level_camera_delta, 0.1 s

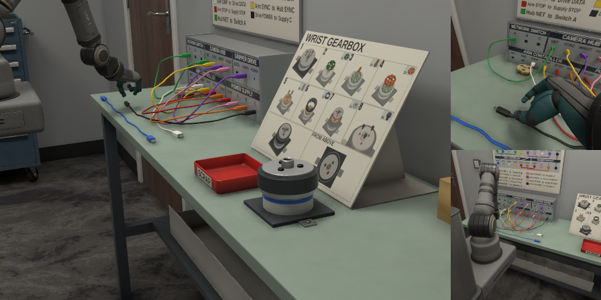R -309 376 1843, -17 82 54, 93 -4 35, 11, tips 13 23 104, 13 56 105, 5 36 62. Base. Camera 1224, -1 30 96, 100 4 0

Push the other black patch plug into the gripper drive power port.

R489521521500500500499t500500500i499500500m500500500 B500500500
